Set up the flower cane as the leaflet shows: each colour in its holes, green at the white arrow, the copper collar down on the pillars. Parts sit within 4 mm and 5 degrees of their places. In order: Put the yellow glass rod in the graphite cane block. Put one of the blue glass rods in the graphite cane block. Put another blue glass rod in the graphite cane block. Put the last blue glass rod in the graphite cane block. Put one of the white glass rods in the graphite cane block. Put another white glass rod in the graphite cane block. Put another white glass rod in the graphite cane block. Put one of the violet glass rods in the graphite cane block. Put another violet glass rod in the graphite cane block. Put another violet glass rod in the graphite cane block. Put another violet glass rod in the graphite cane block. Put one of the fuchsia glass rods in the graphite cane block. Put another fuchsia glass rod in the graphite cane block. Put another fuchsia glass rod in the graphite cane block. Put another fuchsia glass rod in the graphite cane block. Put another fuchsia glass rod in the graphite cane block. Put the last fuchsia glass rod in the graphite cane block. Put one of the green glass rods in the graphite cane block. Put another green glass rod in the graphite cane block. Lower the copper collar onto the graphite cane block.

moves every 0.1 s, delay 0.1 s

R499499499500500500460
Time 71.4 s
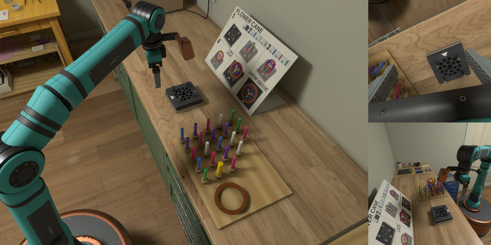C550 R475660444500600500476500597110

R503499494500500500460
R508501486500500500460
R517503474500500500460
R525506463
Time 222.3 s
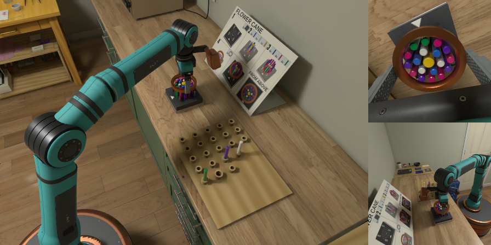C550 R502685463500600500475500597107

R499516498
R499511498
R499504499
hold
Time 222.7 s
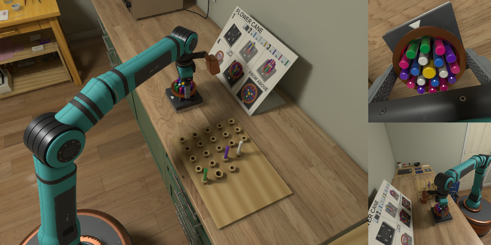C550 R502692462500600500475500597107

hold
R500500499500500500510
hold
R499497499
R499491499
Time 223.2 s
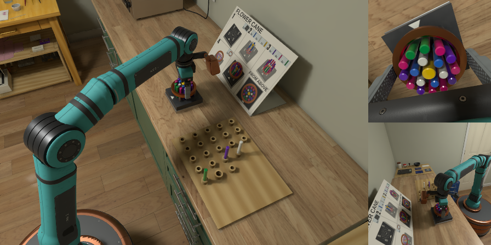C550 R502692462500600500475500597110

R498481499
R499471498
R499460498
R499450498
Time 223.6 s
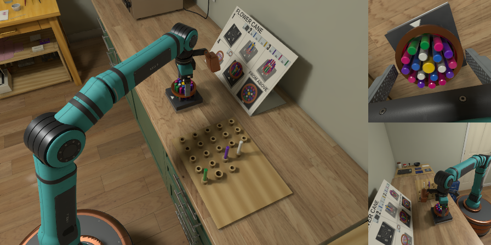C550 R502687462500600500475500597110

R499444499
R499442499
R500448499
R500459499
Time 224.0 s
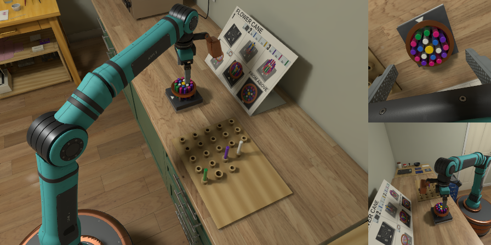C550 R502669462500600500475500597110

R499472499
hold
hold
hold
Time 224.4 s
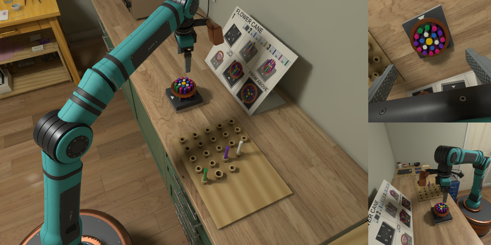C550 R502657462500600500475500597110

hold
hold
hold
hold
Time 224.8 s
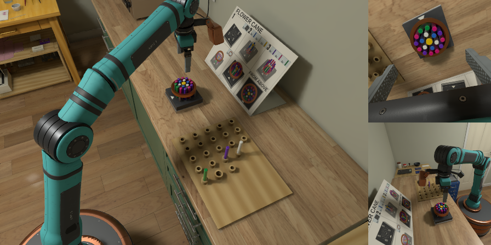C550 R502657462500600500475500597110

hold
hold
hold
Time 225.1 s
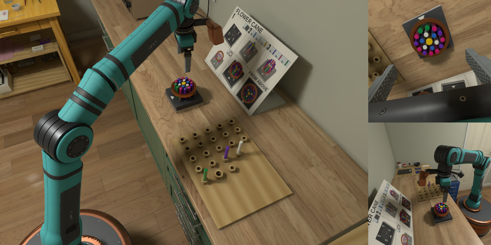C550 R502657462500600500475500597110

hold
hold
hold
hold
hold
R499498498
done
